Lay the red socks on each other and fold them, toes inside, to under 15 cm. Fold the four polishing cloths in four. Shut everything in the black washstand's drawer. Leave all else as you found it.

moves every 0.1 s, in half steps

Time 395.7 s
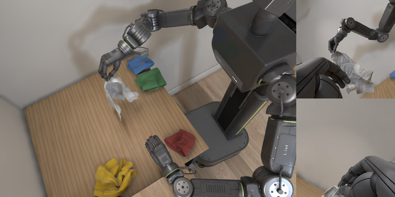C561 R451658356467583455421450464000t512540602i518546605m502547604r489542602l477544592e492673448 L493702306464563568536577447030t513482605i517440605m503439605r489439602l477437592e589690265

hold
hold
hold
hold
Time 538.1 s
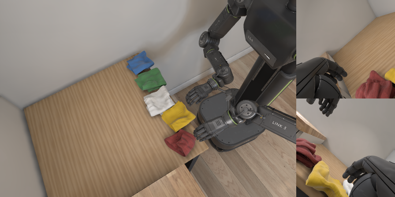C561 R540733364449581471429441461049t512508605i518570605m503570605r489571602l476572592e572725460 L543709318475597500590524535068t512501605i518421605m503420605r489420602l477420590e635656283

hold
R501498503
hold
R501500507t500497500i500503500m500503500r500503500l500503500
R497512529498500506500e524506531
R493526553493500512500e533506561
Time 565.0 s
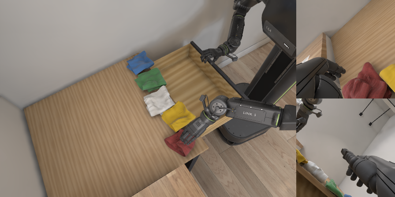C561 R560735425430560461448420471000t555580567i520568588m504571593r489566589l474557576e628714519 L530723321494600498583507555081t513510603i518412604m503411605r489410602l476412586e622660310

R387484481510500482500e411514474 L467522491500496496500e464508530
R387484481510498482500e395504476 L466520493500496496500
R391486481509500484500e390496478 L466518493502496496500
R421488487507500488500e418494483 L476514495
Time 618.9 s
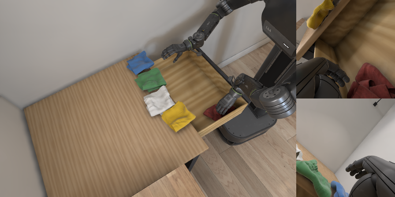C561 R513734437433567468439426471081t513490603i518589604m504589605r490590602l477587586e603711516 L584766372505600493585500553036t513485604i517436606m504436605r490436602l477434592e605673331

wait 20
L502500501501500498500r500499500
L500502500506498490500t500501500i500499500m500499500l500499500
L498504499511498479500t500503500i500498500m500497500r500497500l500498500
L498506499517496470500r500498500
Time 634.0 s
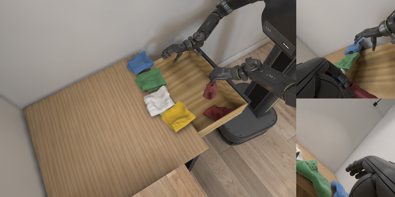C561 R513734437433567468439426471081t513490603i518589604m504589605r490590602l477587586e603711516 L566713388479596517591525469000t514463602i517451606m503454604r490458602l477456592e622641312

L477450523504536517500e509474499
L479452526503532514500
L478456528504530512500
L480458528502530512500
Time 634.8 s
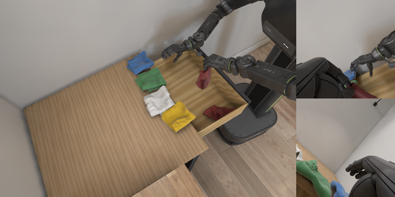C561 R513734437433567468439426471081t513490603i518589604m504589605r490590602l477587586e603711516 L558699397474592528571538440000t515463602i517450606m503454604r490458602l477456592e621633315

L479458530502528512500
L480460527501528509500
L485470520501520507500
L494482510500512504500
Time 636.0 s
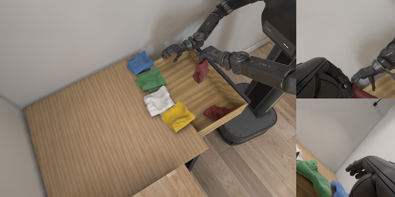C561 R513734437433567468439426471081t513490603i518589604m504589605r490590602l477587586e603711516 L554692402473591533557542430000t515462602i517450606m503454604r490458602l477456592e619630318

hold
Lt501485493i500515494r500501500
Lm500504498
hold
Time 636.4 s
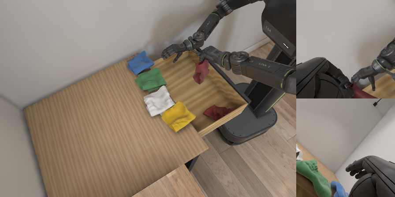C561 R513734437433567468439426471081t513490603i518589604m504589605r490590602l477587586e603711516 L554692402473591533557542430000t515463603i517451606m504455604r490459602l477457592e619630318

Li500515494
hold
hold
hold
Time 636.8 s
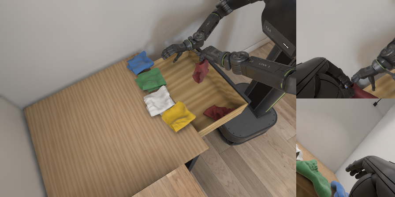C561 R513734437433567468439426471081t513490603i518589604m504589605r490590602l477587586e603711516 L554692402473591533557542430000t516463603i519451606m504456604r490459602l477457592e619630318

Lm500502499l500501500
hold
hold
hold
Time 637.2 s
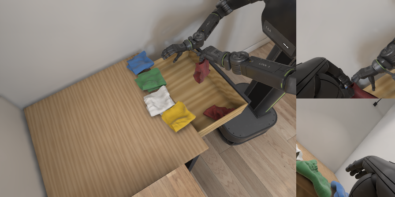C561 R513734437433567468439426471081t513490603i518589604m504589605r490590602l477587586e603711516 L554692402473591533557542430000t516463603i519451606m503456604r490459602l477458592e619630318

hold
hold
hold
hold
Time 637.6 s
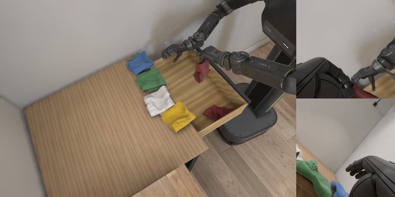C561 R513734437433567468439426471081t513490603i518589604m504589605r490590602l477587586e603711516 L554692402473591533557542430000t516463603i519451606m503456604r490459602l477458592e619630318

hold
hold
hold
hold
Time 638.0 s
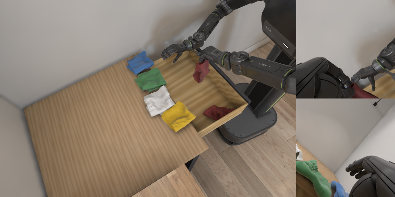C561 R513734437433567468439426471081t513490603i518589604m504589605r490590602l477587586e603711516 L554692402473591533557542430000t516463603i519451606m503456604r490459602l477458592e619630318

hold
hold
hold
hold
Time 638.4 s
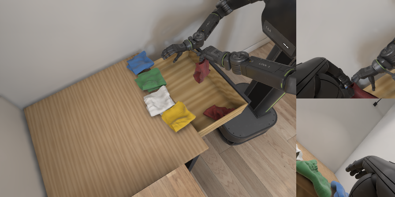C561 R513734437433567468439426471081t513490603i518589604m504589605r490590602l477587586e603711516 L554692402473591533557542430000t516463603i519451606m503456604r490459602l477458592e619630318

hold
hold
hold
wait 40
Le500514494
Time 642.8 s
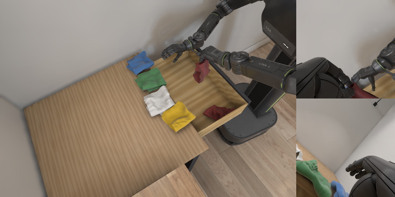C561 R513734437433567468439426471081t513490603i518589604m504589605r490590602l477587586e603711516 L554692402473591533557542430000t516463603i519451606m503456604r490459602l477458592e619630318

Le500524489
Le502530486
Le502536484
Le503546482
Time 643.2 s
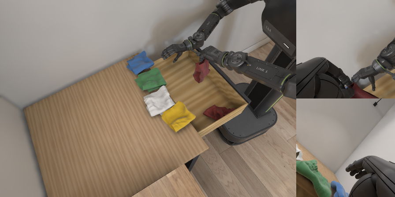C561 R513734437433567468439426471081t513490603i518589604m504589605r490590602l477587586e603711516 L554692402473591533557542430000t516463603i519451606m503456604r490459602l477458592e619634316

Le504560480
Le508578475
Le511602474
Re497500501 L504500500e510620480
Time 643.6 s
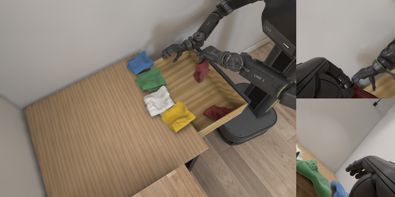C561 R513734437433567468439426471081t513490603i518589604m504589605r490590602l477587586e603711516 L554692402473591533558542430000t516463603i519451606m503456604r490459602l477458592e620645312

Le511632489
Le513644501
Le514652514
Le513630521
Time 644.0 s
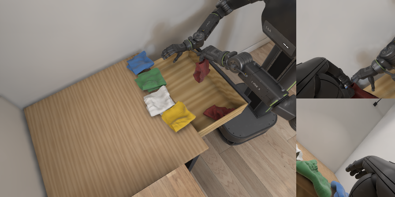C561 R514734437433567468439426471081t513490603i518589604m504589605r490590602l477587586e603711516 L554692402473591532557542430000t516463603i519451606m503456604r490459602l477458592e622667311

hold
hold
hold
hold
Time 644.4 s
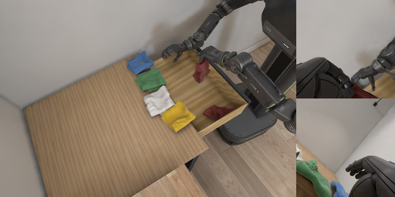C561 R513734437433567468439426471081t513490603i518589604m504589605r490590602l477587586e603711516 L554692402473591532557542430000t516463603i519451606m503456604r490459602l477458592e623677313

hold
hold
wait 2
L484524502500502500500
L465552507500506500500
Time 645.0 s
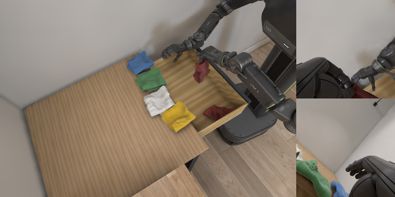C561 R514734437433567468439426471081t513490603i518589604m504589605r490590602l477587586e603711516 L553693402473591533557542430000t516463603i519451606m503456604r490459602l477458592e623677314

L450574510500508500500
L444582509500508500500
L442584510500508500500
L442584510
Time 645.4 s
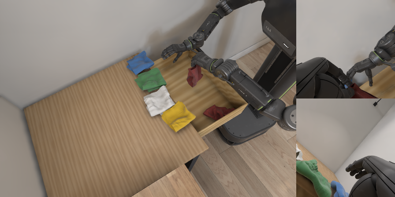C561 R513734437433567468439426471081t513490603i518589604m504589605r490590602l477587586e603711516 L545705404475591534554542427000t516463603i519451606m503456604r490459602l477458592e619682319

L442584510499506502500
L444586509499506502500
L455580505501506503500
L465576501502506501500
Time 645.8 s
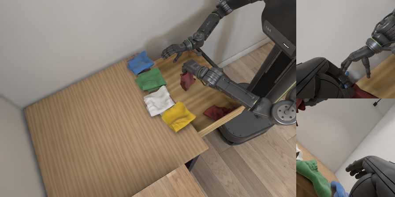C561 R513734437433567468439426471081t513490603i518589604m504589605r490590602l477587586e603711516 L536717405476591535552542425000t516463603i519451606m503456604r490459602l477458592e615688327

L473572497
L476570496499504502500
L477570497499504502500
L476570496499504502500
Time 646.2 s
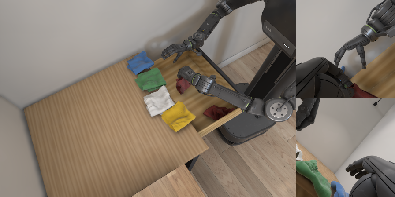C561 R513734437433567468439426471081t513490603i518589604m504589605r490590602l477587586e603711516 L531731405477591536549543424000t516463603i519451606m503456604r490459602l477458592e614695333

L476570496500504500500
L478566495500504500500
L491560490
L502552486
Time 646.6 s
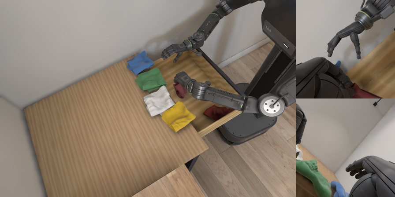C561 R513734437433567468439426471081t513490603i518589604m504589605r490590602l477587586e603711516 L527742404478591536547542423000t516463603i519451606m503456604r490459602l477458592e613700341

L510544480
L514542478
L516540476
L516540476
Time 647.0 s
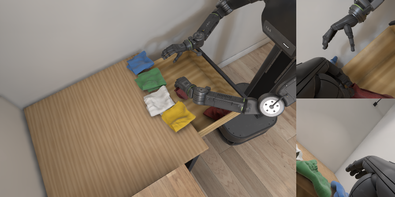C561 R513734437433567468439426471081t513490603i518589604m504589605r490590602l477587586e603711516 L528748402478591536547542423000t516463603i519451606m503456604r490459602l477458592e615703343

L520540472496502498500
L525540467491502496500e510502487
L531540463490504494500
L531540461488504493500
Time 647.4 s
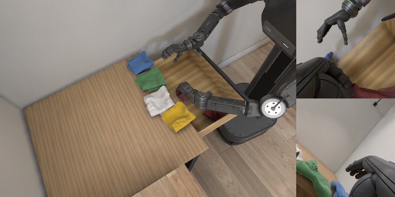C561 R513734437433567468439426471081t513490603i518589604m504589605r490590602l477587586e603711516 L532755397480592534547539421000t516463603i519451606m503456604r490459602l477458592e617704341

L531540461488504493500
L533540462486504492500
L535542458486504492500
L535542456486502492500
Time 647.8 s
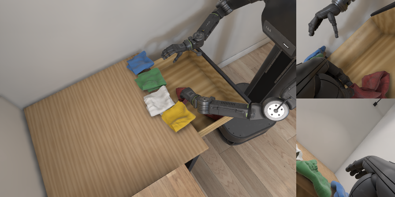C561 R513734437433567468439426471081t513490603i518589604m504589605r490590602l477587586e603711516 L537762390485595527547531417000t516463603i519451606m503456604r490459602l477458592e620705338

L536542454486502492500
L536544454486500492500
L537544457484500491500
L537544457484500491500
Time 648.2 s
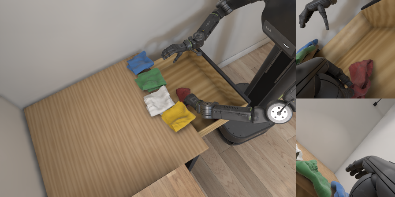C561 R513734437433567468439426471081t513490603i518589604m504589605r490590602l477587586e603711516 L542769384488597521547524415000t516463603i519451606m503456604r490459602l477458592e623705335

L534540460488500493500
L530538465490500494500
L526534468491500496500e508500492
L523532471491500496500e505500493
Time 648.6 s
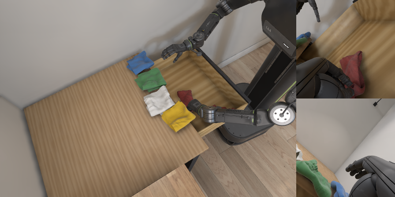C561 R513734437433567468439426471081t513490603i518589604m504589605r490590602l477587586e603711516 L547776377493599514548516414000t516463603i519451606m503456604r490459602l477458592e625706334

L523530471493500497500e505500493
L522530472493500497500
L517520479
hold
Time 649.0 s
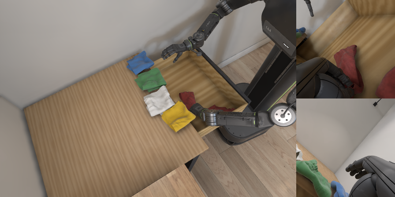C561 R513734437433567468439426471081t513490603i518589604m504589605r490590602l477587586e603711516 L550781372494599510549511413000t516463603i519451606m503456604r490459602l477458592e626706333

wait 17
L503500499
hold
hold
hold
hold
hold
hold
L503498499
L503498497t499492497i498510496m500499500r500497500l500497500
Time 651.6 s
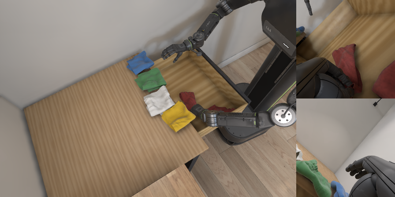C561 R513734437433567468439426471081t513490603i518589604m504589605r490590602l477587586e603711516 L551781372494599509549511413000t516463603i519451606m503456604r490459602l477458592e626706332

Lt498503500i499503498m500495501r500493500l500494500
L504498495t497508502i499500499l500492500
L504498495t497513502i499496499m500491501r500490500l499490500
L504496495i499497500m500496501r500495500l500495500
